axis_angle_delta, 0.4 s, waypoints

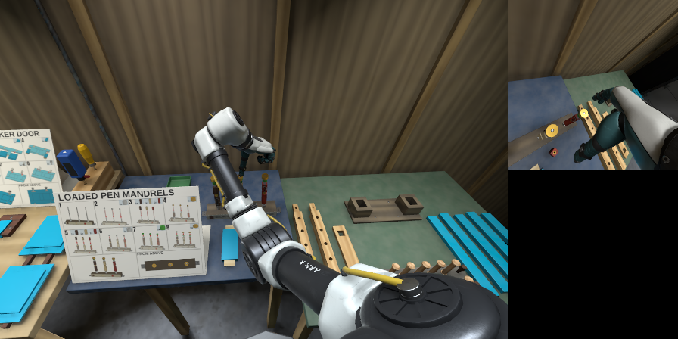R 536 -366 1068, 0 0 -100, 10 -100 0, 96, tips 15 -12 123, 23 105 125, 6 106 125, -10 40 67, -21 39 59. Base. Head -33 41. Camera 63 -50 1557, 63 -41 -66, -55 -84 0

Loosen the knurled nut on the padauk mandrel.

position: 0.0 -2.2 -1.3; rotation: 0.01 0.01 -1.00 12.5; gripper: 5.9; thumb: 0.0 2.2 0.1; index: 0.0 -2.4 0.1; middle: 0.0 -2.2 0.0; ring: 0.0 0.0 0.1; little: 0.0 0.0 0.0
base: 0.0 0.0 0.0
head: 0.1 0.0
